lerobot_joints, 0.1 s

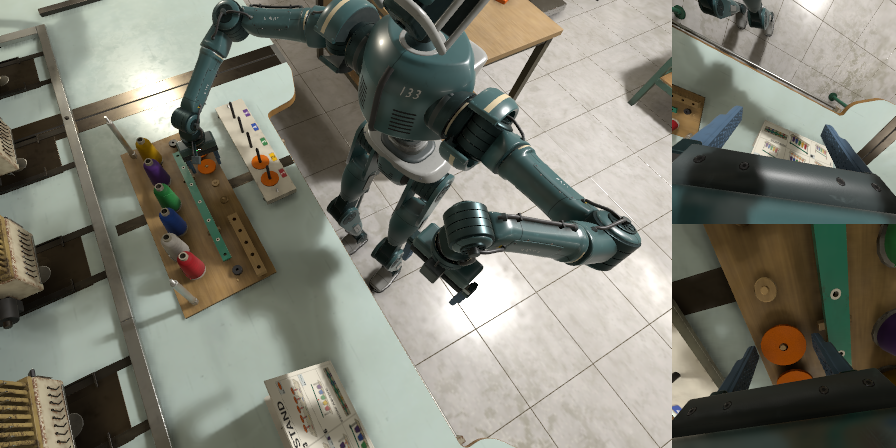R joints 81 60 -114 79 -89 58 -56, 464 -425 30, 0 0 -100, 97 -26 0, 74. L joints 124 75 -97 112 108 -110 40, 362 359 386, 0 0 -100, 0 100 0, 110. Torso joints 475. Base. Camera 673 399 1068, -33 -32 -89, -74 68 3
{"right_j1.pos": 80.9, "right_j2.pos": 60.4, "right_j3.pos": -113.6, "right_j4.pos": 79.0, "right_j5.pos": -88.5, "right_j6.pos": 57.9, "right_j7.pos": -55.9, "right_grip.pos": 68, "left_j1.pos": 123.9, "left_j2.pos": 74.7, "left_j3.pos": -97.3, "left_j4.pos": 111.7, "left_j5.pos": 108.4, "left_j6.pos": -110.1, "left_j7.pos": 39.7, "left_grip.pos": 100, "t1.pos": 475.3, "forward.pos": 0.0, "left.pos": 0.0, "turn_left.pos": 0.0}

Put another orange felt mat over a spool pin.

{"right_j1.pos": 80.9, "right_j2.pos": 60.4, "right_j3.pos": -113.6, "right_j4.pos": 79.0, "right_j5.pos": -88.5, "right_j6.pos": 57.9, "right_j7.pos": -55.9, "right_grip.pos": 64, "left_j1.pos": 123.9, "left_j2.pos": 74.7, "left_j3.pos": -97.3, "left_j4.pos": 111.7, "left_j5.pos": 108.4, "left_j6.pos": -110.1, "left_j7.pos": 39.7, "left_grip.pos": 100, "t1.pos": 475.3, "forward.pos": 0.0, "left.pos": 0.0, "turn_left.pos": 0.0}
